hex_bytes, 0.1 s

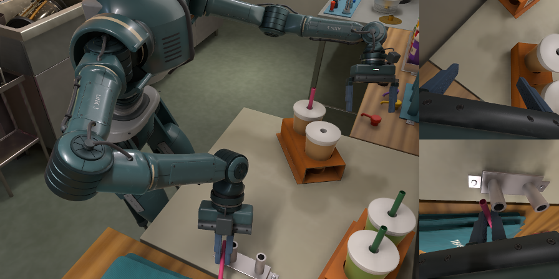R 28 698 448, -6 91 -42, 99 0 -13, 10. L 461 595 868, -3 82 -58, -100 -1 3, 110. Base. Camera 1531, 0 63 77, 100 0 0

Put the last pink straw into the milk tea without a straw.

800800800800800800ED6800800800800800800009800800800
